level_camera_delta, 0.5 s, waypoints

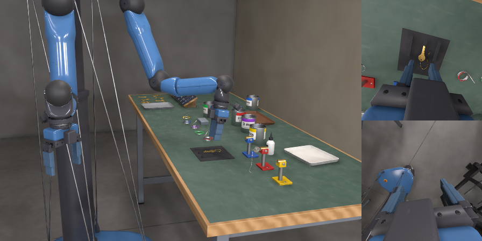R -348 445 1072, 0 100 0, -50 0 -87, 94. L 151 498 1540, -15 99 -4, -29 -1 96, 40. Base. Camera 1427, 0 27 96, 100 -1 0

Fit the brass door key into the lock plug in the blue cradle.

L498561500499506500500 B500500500
